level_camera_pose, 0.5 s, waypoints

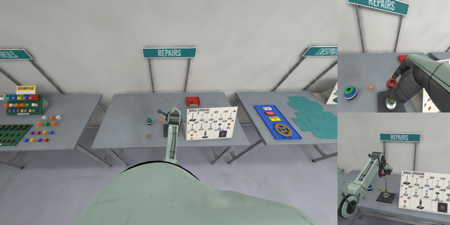R -1 723 544, -35 90 24, 53 -2 85, 21, tips 19 27 148, 20 81 150, 8 54 76, -14 52 68. Base. Head -18 51. Camera 954, 0 78 63, 100 0 0
R500681386465590524553498585021t500500500i500500500m500500500r500500500 B500500500 E500500

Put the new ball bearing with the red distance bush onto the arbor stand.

R505681386466591525556498583006t501512497i502488497m500499501
